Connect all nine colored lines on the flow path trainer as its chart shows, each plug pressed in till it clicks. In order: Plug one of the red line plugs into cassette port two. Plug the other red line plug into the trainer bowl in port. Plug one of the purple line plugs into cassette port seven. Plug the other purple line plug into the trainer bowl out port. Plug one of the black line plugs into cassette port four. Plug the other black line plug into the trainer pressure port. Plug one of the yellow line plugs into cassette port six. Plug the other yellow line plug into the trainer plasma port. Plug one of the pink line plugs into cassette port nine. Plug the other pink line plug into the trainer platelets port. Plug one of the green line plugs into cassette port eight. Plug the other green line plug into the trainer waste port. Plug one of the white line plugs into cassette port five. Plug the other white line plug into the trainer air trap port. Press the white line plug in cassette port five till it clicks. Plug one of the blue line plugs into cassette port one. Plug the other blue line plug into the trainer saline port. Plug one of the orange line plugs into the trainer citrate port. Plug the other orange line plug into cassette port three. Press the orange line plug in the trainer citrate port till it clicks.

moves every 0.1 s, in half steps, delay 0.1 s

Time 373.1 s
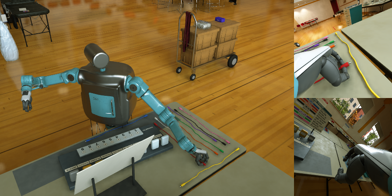C532 R312740588505593464513463408015t517526606i517568608m506543574e296742688 L593814544521592467419497441002t518466606i519443608m506455563e537764613

Le538444501
Le526456498
hold
hold
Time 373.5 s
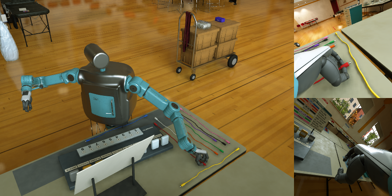C532 R312740588505593464513463408015t517526606i517568608m506543574e296742688 L593814544521592467420497441002t518466606i518443608m506455563e545754614

hold
hold
hold
L500502500494500496500
L500504500487500493500
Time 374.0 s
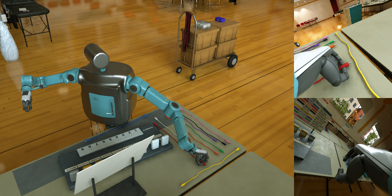C532 R312740588505593464513463408015t517526606i517568608m506543574e296742688 L593814544521592467419497441002t518466606i518443608m506455563e545753614

L500506502481500489500
L500506500477500486500
L500506500481500485500
L500506500485500489500
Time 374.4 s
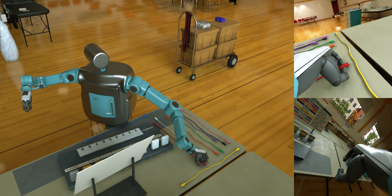C532 R312740588505593464513463408015t517526606i517568608m506543574e296742688 L594814544526587458419496441002t518466606i519443608m506455563e546755619

hold
hold
hold
hold
